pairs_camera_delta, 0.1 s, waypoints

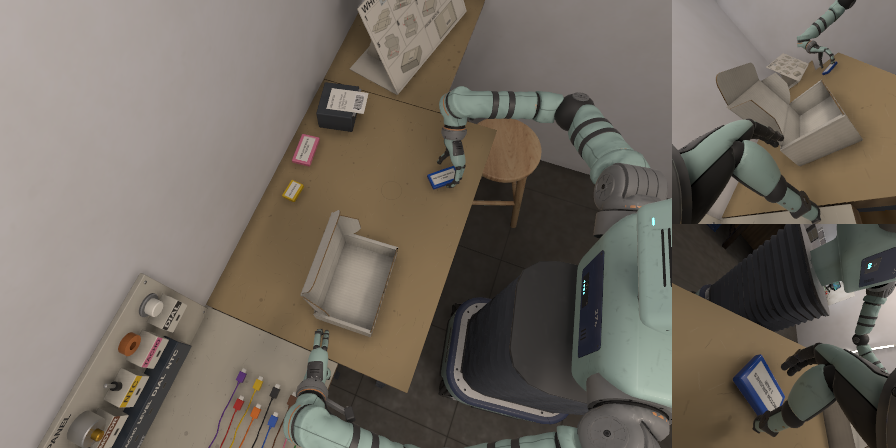R 314 -147 1244, -25 46 85, 33 87 -37, 66, tips 13 0 105, 17 78 105, 4 79 105. L -23 304 1011, 15 10 98, 7 99 -11, 81, tips 12 10 103, 17 -89 104, 4 -89 105. Base. Camera 1977, -8 -37 -93

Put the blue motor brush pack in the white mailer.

R: position x=-1 y=+7 z=+18 rotation rx=+0.1 ry=-0.3 rz=+0.0 grip=-12 thumb thumb_x=+0 thumb_y=+6 thumb_z=+0 index index_x=+0 index_y=-7 index_z=+0 middle middle_x=+0 middle_y=-6 middle_z=+0 | L: position x=+0 y=-1 z=+0 rotation rx=-0.6 ry=-0.1 rz=-0.1 thumb thumb_x=+0 thumb_y=+0 thumb_z=+0 index index_x=+1 index_y=+1 index_z=+0 middle middle_x=+0 middle_y=+0 middle_z=+0 | base forward=+0 left=+0 turn_left=+0.0
